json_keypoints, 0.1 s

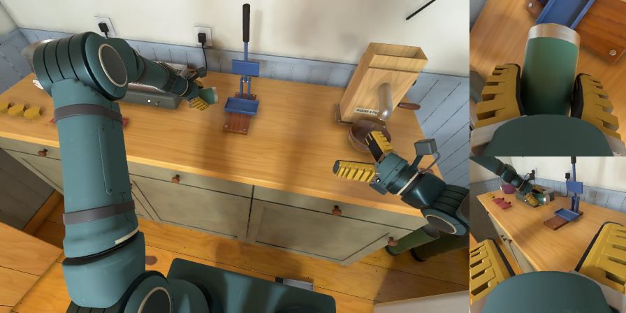R 447 -174 262, 62 78 -7, 79 -61 6, 87. L 728 290 125, 60 -32 -73, -78 -46 -43, 58. Camera 83 17 640, 60 13 -79, 22 -98 0
{"right": {"points": [373.2, -267.9, 270.0, 405.0, -141.0, 258.1, 489.3, -206.5, 265.0]}, "left": {"points": [655.7, 328.5, 212.5, 697.3, 271.7, 107.8, 757.8, 307.8, 141.2]}}

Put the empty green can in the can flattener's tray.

{"right": {"points": [373.4, -268.1, 269.8, 405.2, -141.2, 258.0, 489.5, -206.7, 264.9]}, "left": {"points": [675.3, 298.0, 213.0, 708.4, 235.3, 109.1, 771.6, 259.5, 141.9]}}
